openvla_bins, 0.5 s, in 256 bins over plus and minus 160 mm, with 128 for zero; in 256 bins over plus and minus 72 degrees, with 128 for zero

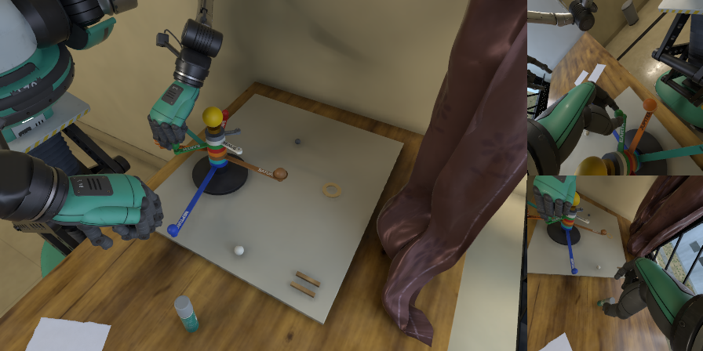R -187 78 482, 0 67 74, 86 -37 34, 36, tips 15 12 124, 15 82 125, 6 43 74, -10 40 66, -22 39 59. L -194 -74 736, 0 67 74, 63 -58 53, 4, tips 15 -34 124, 15 -61 125, 7 -45 63, -10 -43 57, -22 -41 51. Base. Camera 641, 0 -68 -74

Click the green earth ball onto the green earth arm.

128 128 128 128 128 128 96 128 128 128 128 128 128 128 128 128 128 128 128 128 128 128 129 132 132 128 128 128 0 128 128 128 128 128 128 128 128 127 128 127 127 129 127 127 128 128 128
